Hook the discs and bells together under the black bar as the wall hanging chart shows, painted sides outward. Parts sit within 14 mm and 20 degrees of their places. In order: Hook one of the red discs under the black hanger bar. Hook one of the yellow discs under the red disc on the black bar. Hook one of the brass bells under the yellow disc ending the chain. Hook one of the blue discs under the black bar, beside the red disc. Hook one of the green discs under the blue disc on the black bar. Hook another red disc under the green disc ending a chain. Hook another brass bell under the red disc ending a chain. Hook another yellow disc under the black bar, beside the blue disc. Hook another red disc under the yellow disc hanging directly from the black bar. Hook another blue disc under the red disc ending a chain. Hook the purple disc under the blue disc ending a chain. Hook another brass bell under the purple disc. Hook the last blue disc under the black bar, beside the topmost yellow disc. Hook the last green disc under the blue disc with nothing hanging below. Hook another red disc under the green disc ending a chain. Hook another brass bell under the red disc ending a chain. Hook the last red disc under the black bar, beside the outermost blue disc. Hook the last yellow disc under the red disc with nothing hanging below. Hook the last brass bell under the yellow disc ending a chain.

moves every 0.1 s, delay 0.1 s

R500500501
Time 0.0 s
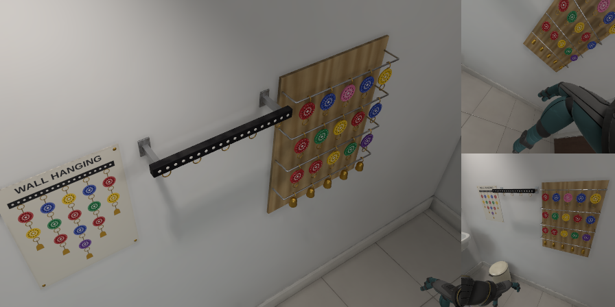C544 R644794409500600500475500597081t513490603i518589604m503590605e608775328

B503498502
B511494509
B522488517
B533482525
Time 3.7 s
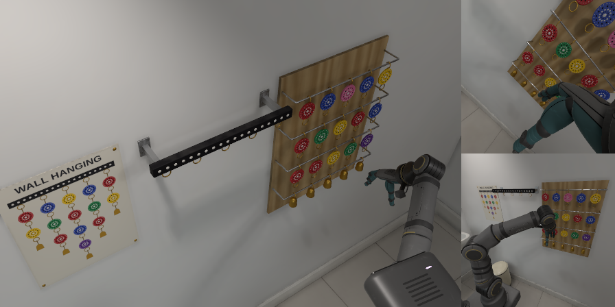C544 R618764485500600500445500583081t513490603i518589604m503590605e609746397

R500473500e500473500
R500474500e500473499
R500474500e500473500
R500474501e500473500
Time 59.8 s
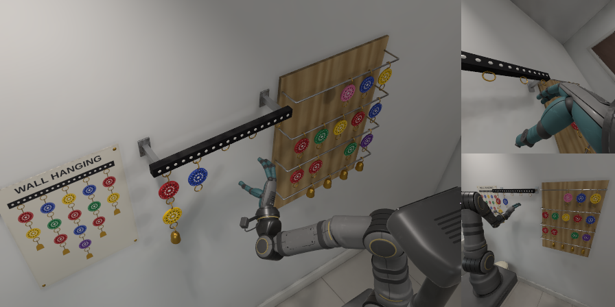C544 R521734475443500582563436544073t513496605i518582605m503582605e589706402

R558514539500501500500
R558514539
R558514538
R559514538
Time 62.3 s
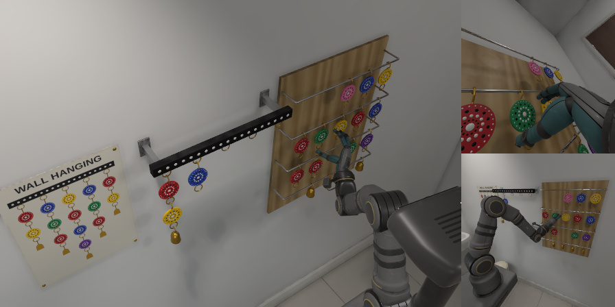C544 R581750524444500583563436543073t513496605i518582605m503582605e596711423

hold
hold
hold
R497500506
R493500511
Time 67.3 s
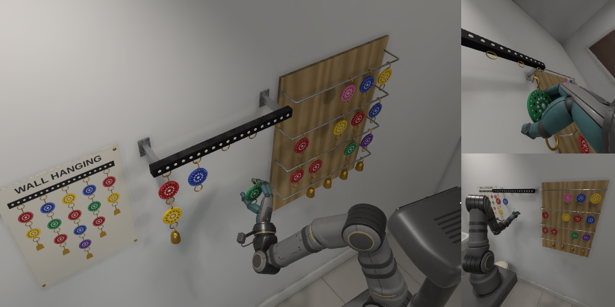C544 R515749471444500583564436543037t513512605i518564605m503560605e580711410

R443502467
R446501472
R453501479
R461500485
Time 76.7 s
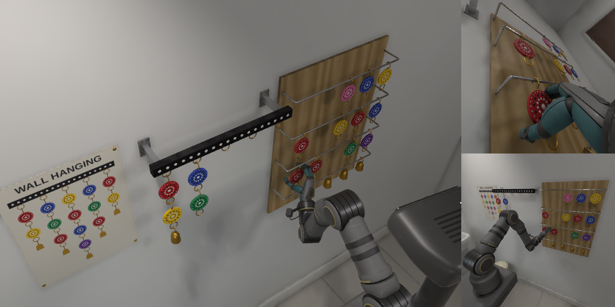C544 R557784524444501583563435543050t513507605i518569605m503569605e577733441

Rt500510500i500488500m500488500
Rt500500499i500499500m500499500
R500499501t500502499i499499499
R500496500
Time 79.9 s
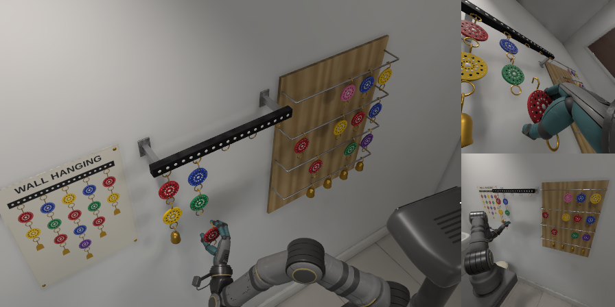C544 R487776456445501583563436543037t511512604i518562605m503561605e548736403

R496499499
hold
hold
hold
Rt502503500i499497500
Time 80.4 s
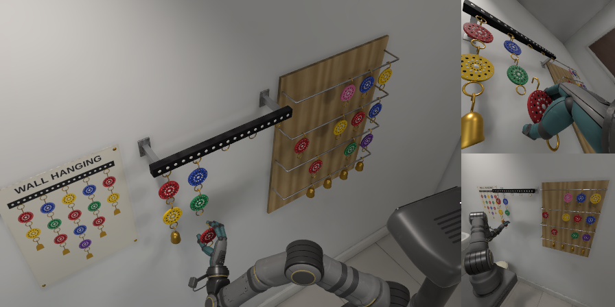C544 R485776456444501583563436543037t511512604i518562605m503561605e548736403

hold
hold
R502499502
hold
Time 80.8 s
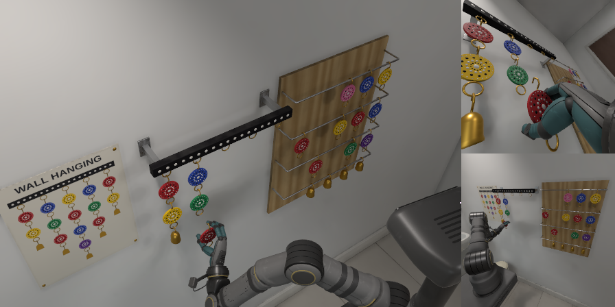C544 R485776456444501583563436543037t513512604i518562605m503561605e548736403

hold
hold
hold
R498499506
R494499512499501500500
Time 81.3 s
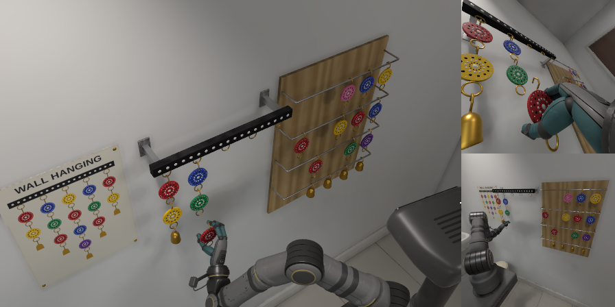C544 R485776456444501583563436543037t513512604i518562605m503561605e548736403

R490498519
R487498522499502500500
R487499522499501500500
R489499519
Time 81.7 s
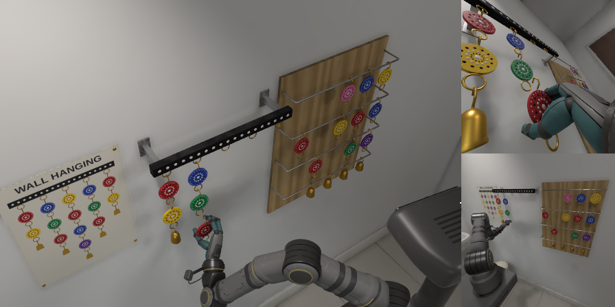C544 R482776462446501584564436542037t513512604i518562605m503561605e547738405

R492502515
R495505511
R497508506
R499507503
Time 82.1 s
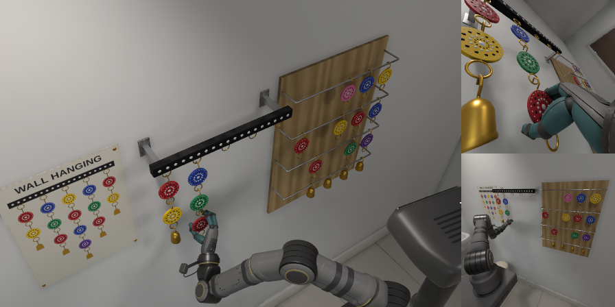C544 R479777467446502584564436543037t513512604i518562605m503561605e545742407

R501505501
hold
hold
hold
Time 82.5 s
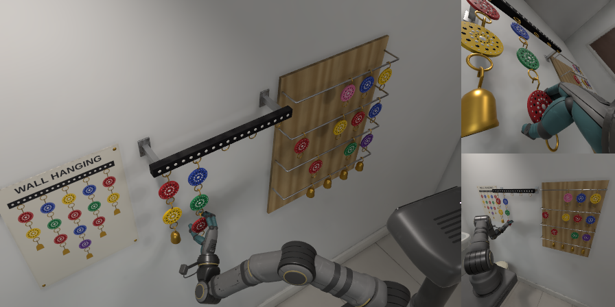C544 R479779467446502584564436543037t513512604i518562605m503561605e545743407

R501500500t499503500i500497500
R501501500t500501500i500499500
Rt500499500i500501500m500501500
Rt501499500i500501500m500502500
Rt500498500i500502500m500503500
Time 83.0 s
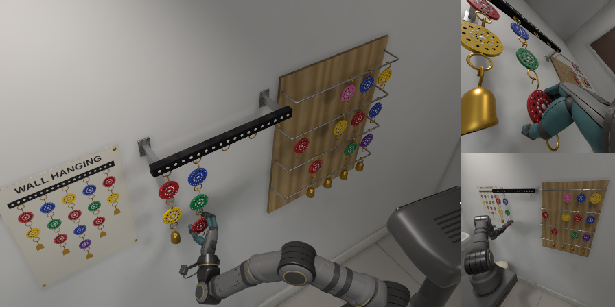C544 R479779467446502584564436543039t513511604i518564605m503561605e545743407

R501499500t500497500i500502500m500503500
R505499495t500494500i500507500m500507500
R511499487t500489500i500514500m500513501
R518499477t500487500i500516500m500516500
R525500471t500492500i500511500m500512500
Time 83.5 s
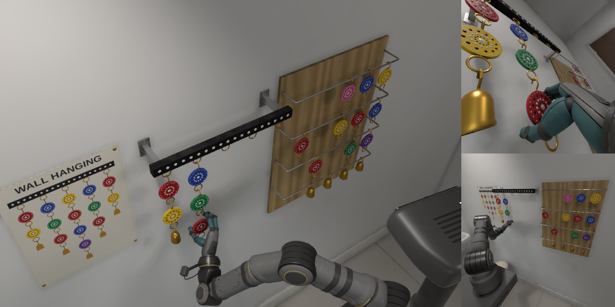C544 R480779465446502584564436543053t513505604i518571605m503569605e545742407

R535504478i500504500e508481488
R545509492e508483490
R553515511e508487498
R557519526500501501500
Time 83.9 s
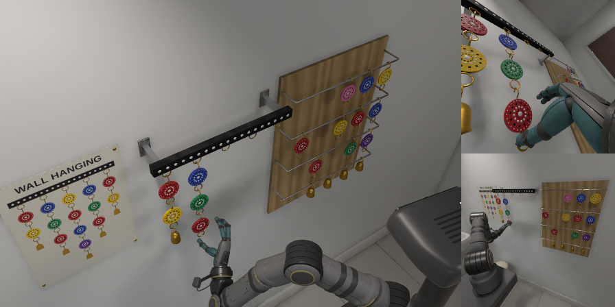C544 R492781458445502583563436543072t513497604i518582605m503581605e549735403

R558521535498501503500
R558522538497501505500
R558522538495501508500
R559523538494501510500
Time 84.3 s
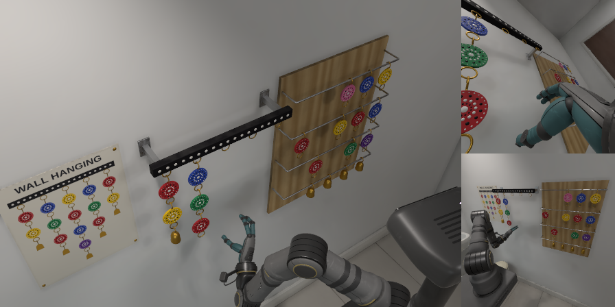C544 R511788469445501583566439544072t513497604i518582605m503581605e551734409

R559523538493500511500
R558523538492500512500
R558523539492500513500
R558523538491501513500
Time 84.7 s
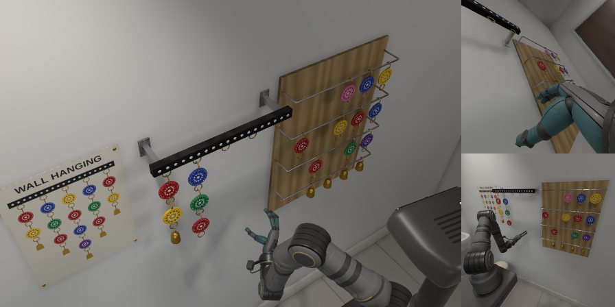C544 R528795480445501583572450548072t513497604i518582605m503581605e553735415

R558523538491501513500
R558522537491500514500
R558522538491500514500
R558523538491500514500
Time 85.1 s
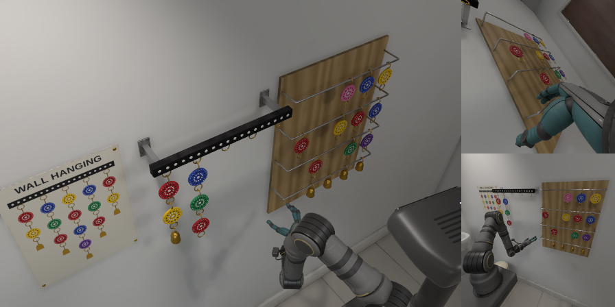C544 R547802493444501583578466552072t513497604i518582605m503581605e556737425

R558523538491500513500
R556523537492500512500
R552521537492500511500
R547519536493500510500
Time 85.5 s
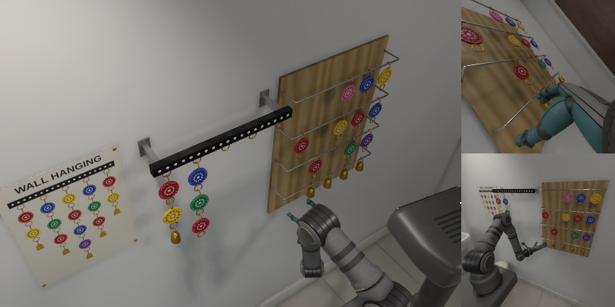C544 R565810506444500583582484555072t513497604i518582605m503581605e562741436

R538516533494500509500
R530513529495500507500
R521509522496501505500
R514506516
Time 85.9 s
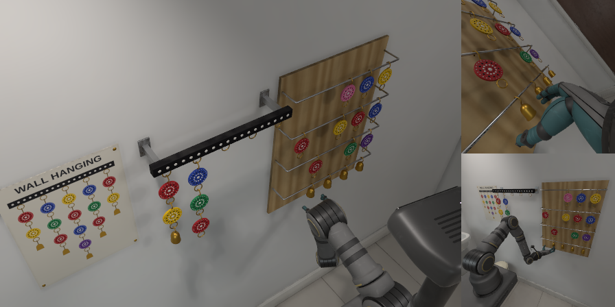C544 R579816517444500583583497556072t513497604i518582605m503581605e569746444

R508503509
R504501504500500500500
hold
hold
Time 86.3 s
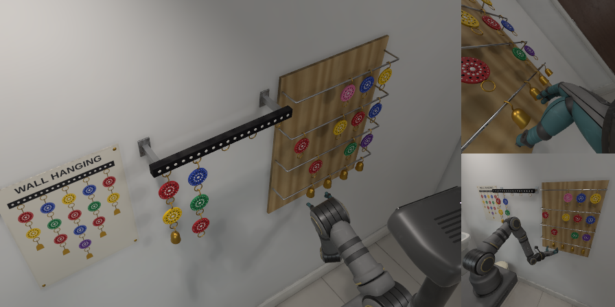C544 R583818521444500583583500556072t513497604i518582605m503581605e571747446

R500500500
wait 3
R499500500
hold
hold
R497500505t500506500i500495500m500494500e496502499
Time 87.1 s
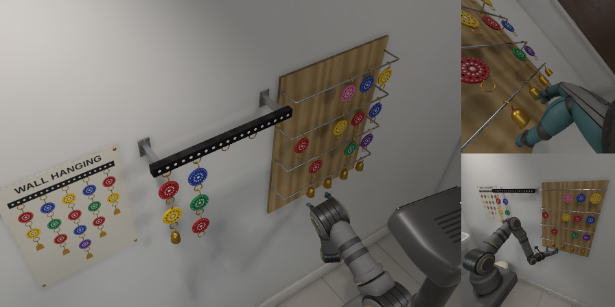C544 R582818521444500583583500556072t513497604i518582605m503581605e571747446

R493500510t500512500i500489500m500488500
R490500515t500512500i500489500m500488500
R488500517t500502500i499500500m500499500
R490500516t500504500i500498500m500499500
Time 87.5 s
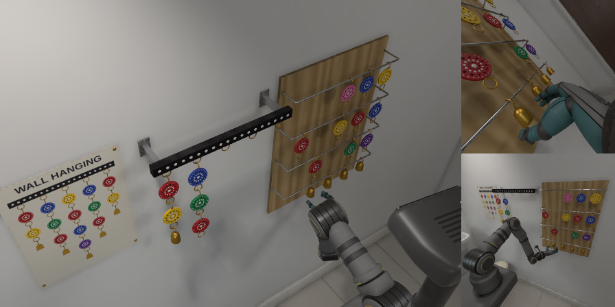C544 R581818524444500583583500556053t513506604i518572606m503571605e570748446

R492500512t500503500i500496500m500497500
R496500507i500497500m500497500
Rt500504500i500498500m500498500
Rt500499500
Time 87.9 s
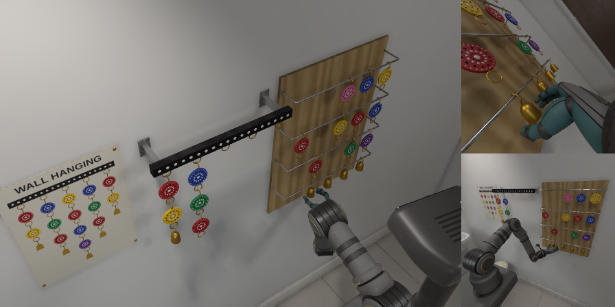C544 R578818528444500583583500556047t513510604i518570606m503569605e570749446

Rt500503500i500497500m500499500
Rt500501500i500498500
Rt500503500
Rt500501500i500498500m500498500
R501499501t500507500i500493500m500493500
Rt500511500i500488500m500488500
Rt500511500i500487500m500488500
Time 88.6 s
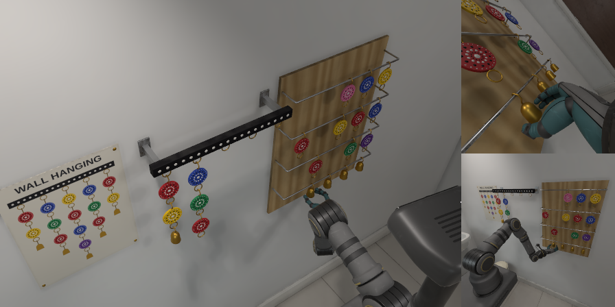C544 R578818528444500583583500556040t513513605i518566606m503566605e570749446

R501497500t500510500i500493500m500489500
R501493500t500500499i500498499m500500499
R503491496t500504499i500497499m501500499
R507491490
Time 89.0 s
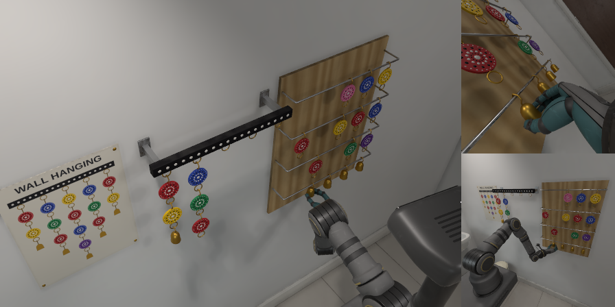C544 R578816529444500583583500556026t513519605i518557606m503558606e570748446

R510494480t500507499i500496500m500498500
R512496471i500496499
R500497463
R480495459
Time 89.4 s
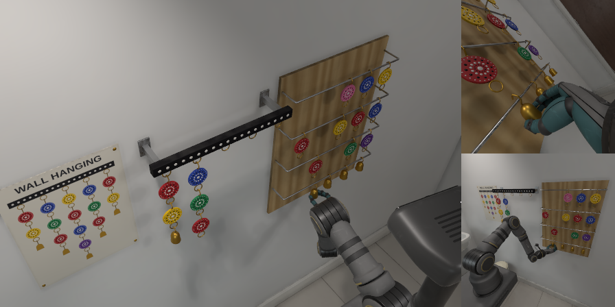C544 R581815522444500583583500556025t512520605i518556606m503558606e570744444

R459493458e481485477
R447492459e478485473
R441491460
R440491460
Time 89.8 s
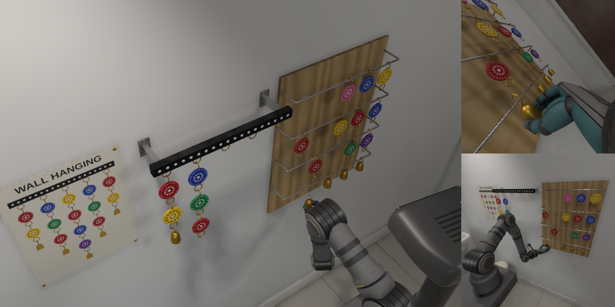C544 R568812508444500583583500556025t512520605i518556606m503558606e564739436

R439491460
R439492461
R439492461t502505499m500497499
R439491461
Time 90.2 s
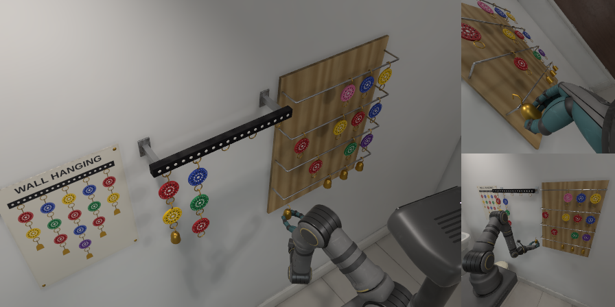C544 R551810495444500583583500556025t512520605i518556606m503558606e560736429

R440491461
R440491461
R440492461
R439492460
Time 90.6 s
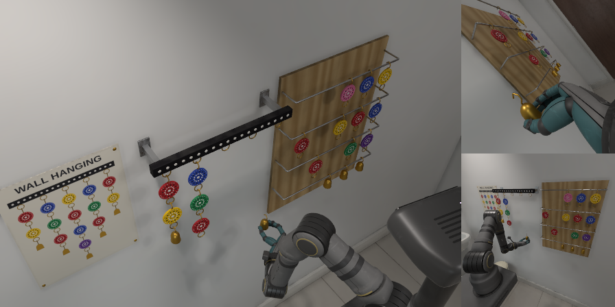C544 R531807482444500583583500556025t514520605i518556606m503557605e555735421

R440491460
R440491461
R442491463
R445492465t499506499
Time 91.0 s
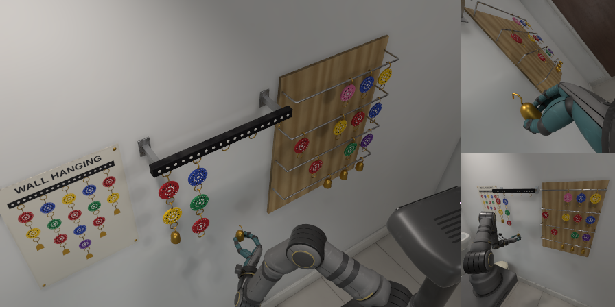C544 R508804467445500583583500555025t514520605i518556606m503557605e549739413

R451492470
R458493476
R467494482
R477496488
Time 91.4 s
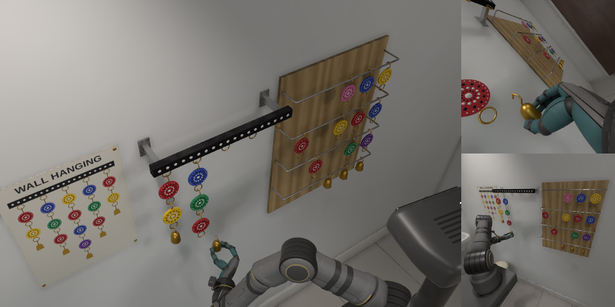C544 R493802457445500583583500555024t513520605i518556605m503557605e545743409

R487497493
R494498497
R498499499
hold
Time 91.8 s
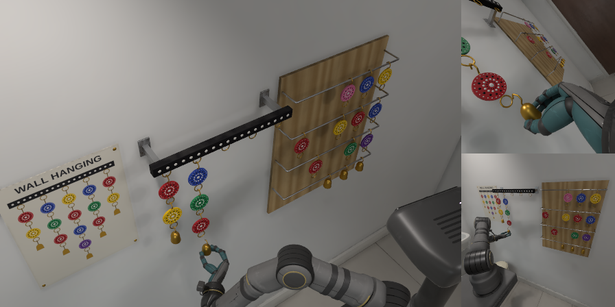C544 R487801454445500583583500555024t513520605i518556605m503557605e544746406

hold
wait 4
R502499501
hold
hold
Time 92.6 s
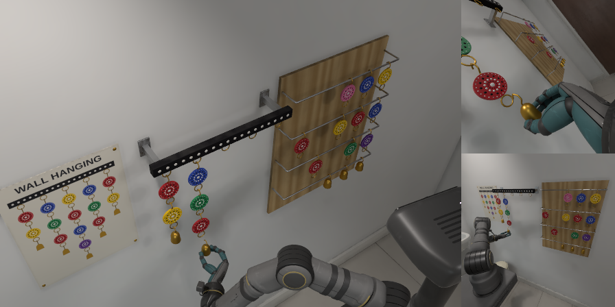C544 R487801454444500583583500556024t513520605i518556605m503557605e544746406

hold
hold
R498499506
R495498512500501500500
R492499516
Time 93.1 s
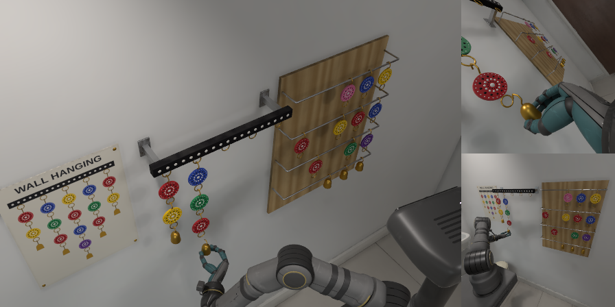C544 R486800454444500583583500556024t513520605i518556605m503557605e544746406

R491500516
R492502513
R494505510
R497507506
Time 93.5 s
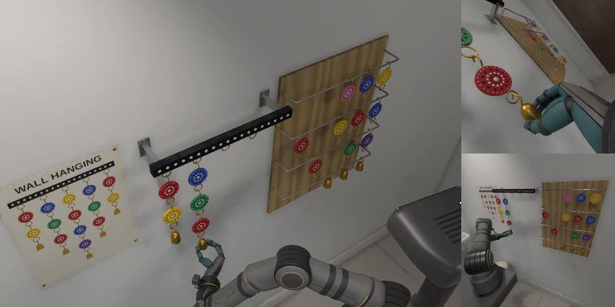C544 R483801459445500584584500555024t513520605i518556605m503557605e543749408

R500507503
R501505501
hold
hold
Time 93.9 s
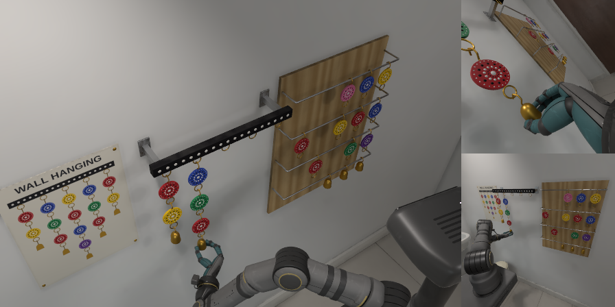C544 R483803460445500584584500555024t513520605i518556605m503557605e542751408

hold
R501500500t501505499i500497499m500499499
Rt500502500i500499500m500499500
R501501500t500499500i500501500m500501500
R501500500t500498500i500501500m500501500
R505500495t500498500i500502500m500502500
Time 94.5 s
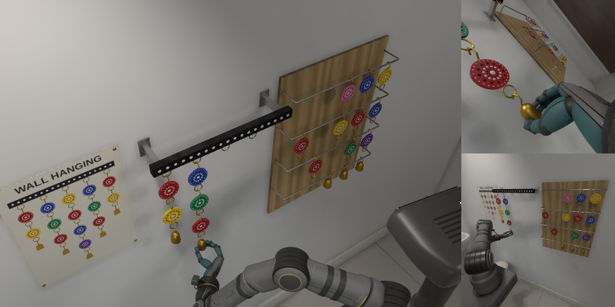C544 R483803460445500584584500555026t513518605i518557606m503558605e542751408

R511498489t500498500i500503500m500503500
R523493488t500495500i500507500m500506500
R534487493t500490500i500511500m500510500
R544479508t500486500i500515500m500514500
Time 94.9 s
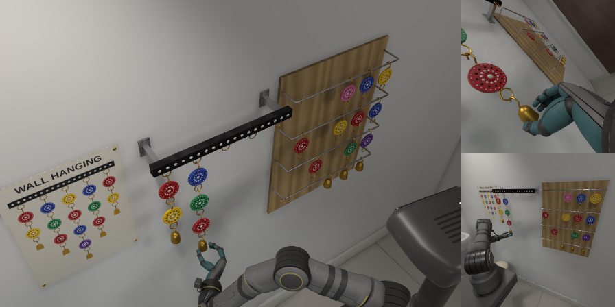C544 R487802457445500583583500555035t513515605i518562606m503562605e544746408

R550474521t500484500i500517500m500517500
R553470531i500513500m500513500
R554469535t500493499
R554468536
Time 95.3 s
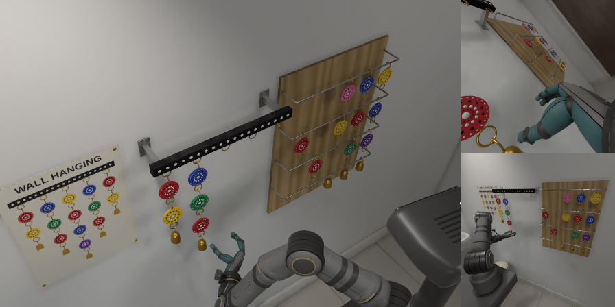C544 R503794463444500583583500556069t512499605i518580606m503580606e554731411

R554468536
R554468536
R554469535501501499500
R554469535502501497500
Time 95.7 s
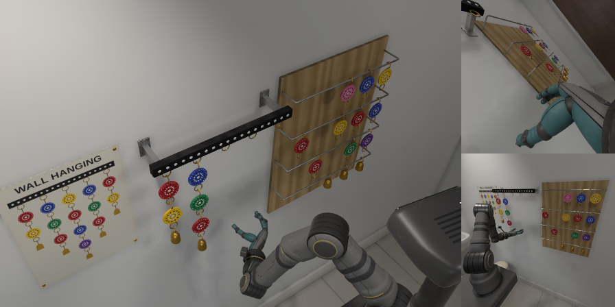C544 R518785474444500583583500556072t512497604i518581606m503581606e563721413

R554469535503501496500
R554469535503501494500
R554469535504501494500
R553469535504500493500
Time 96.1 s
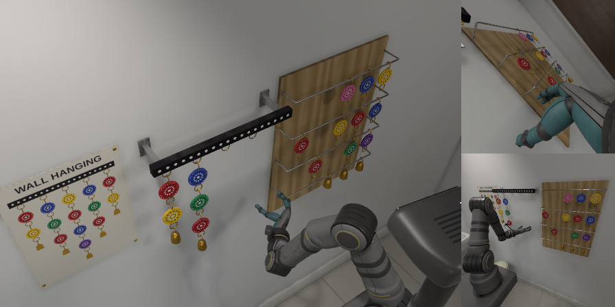C544 R538773487445500583583494555072t512497604i518581606m503581605e579711411

R553469535505500492500
R553469534505500492500
R554469534506500492500
R553469534506500491500
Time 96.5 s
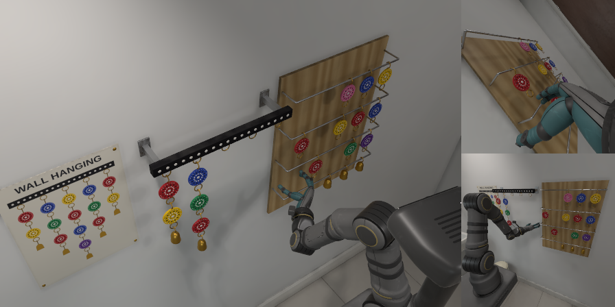C544 R553764498445500583582484555072t512497604i518581606m503581605e588708409

R553469535506500491500
R553469535506500490500
R554469535506500490500
R554469534506500490500
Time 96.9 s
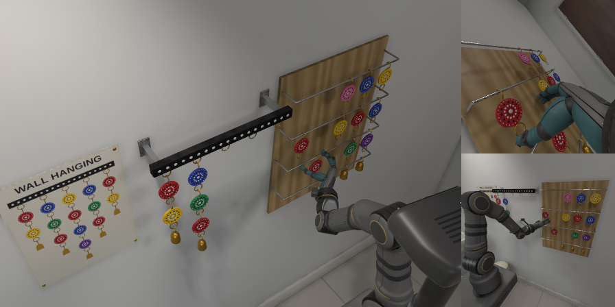C544 R573752511444500583579471553072t512497604i518581606m503581605e597706408

R554468534506500491500
R553468535506500491500
R553469535506500491500
R553469535506500490500
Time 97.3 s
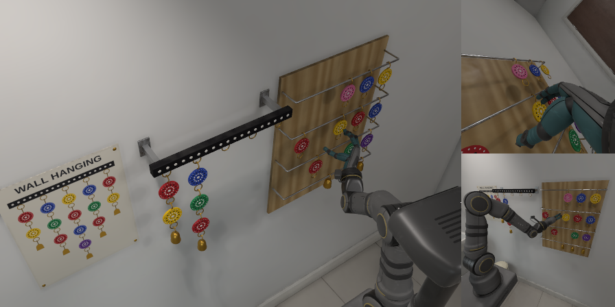C544 R591741523444500583575458551072t512497604i518581606m503581605e599706411

R553469534506500491500
R553469534506501491500
R553469535506501492500
R552469536505500492500
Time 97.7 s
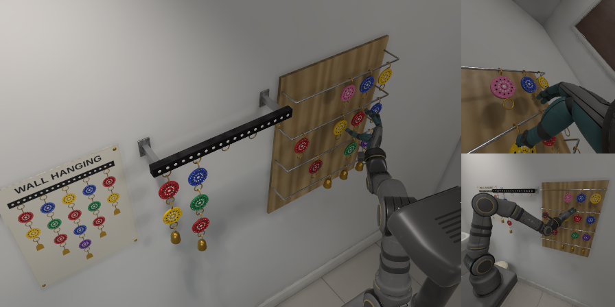C544 R606732533444500583571448548072t512497604i518581606m503581605e600708417

R550469537505500493500
R544472538504500494500
R536474538504500495500
R527479536503500496500
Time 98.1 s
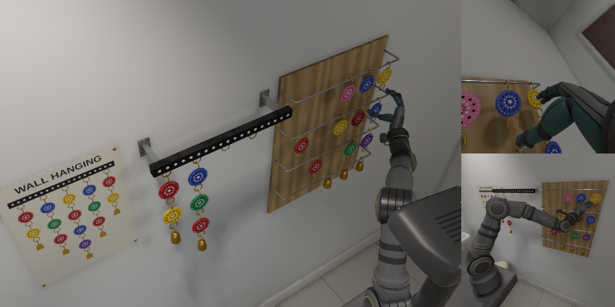C544 R624721547444501583565439545072t512497604i518581606m503581605e604716432

R520483532
R513488524502501499500
R508491517
hold
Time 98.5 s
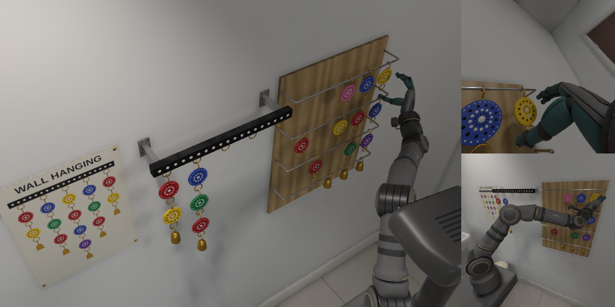C544 R631716556444501583563436544072t512497604i518581606m503581605e607722438

hold
R500499502
hold
hold
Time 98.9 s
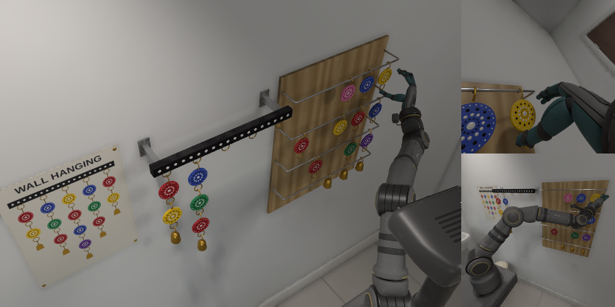C544 R632715558444500583563435543072t512497604i518581606m503581605e608724440

hold
hold
R499500500
R498500500
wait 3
